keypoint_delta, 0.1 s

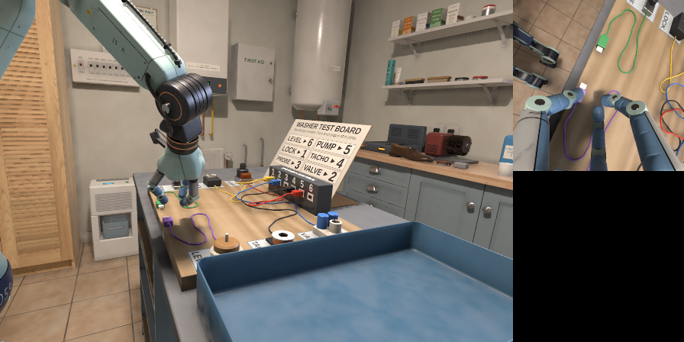R -166 203 625, -17 86 48, 92 -3 38, 23, tips 0 -34 146, 10 6 147, -11 6 147. Base. Camera 1116, 1 21 98, 100 -5 0

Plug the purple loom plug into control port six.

R490511492501500501491500500t500500500i500500500m500500500 B500500500
